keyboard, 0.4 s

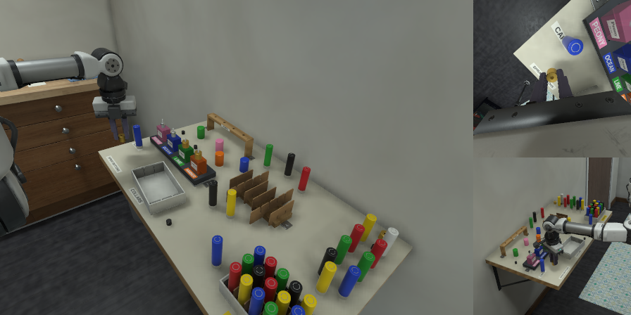R -334 441 739, 0 100 0, 96 0 27, 20. Base. Camera 521, 4 56 83, 100 -7 0

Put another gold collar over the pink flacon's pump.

> d50 r40 w40 x20
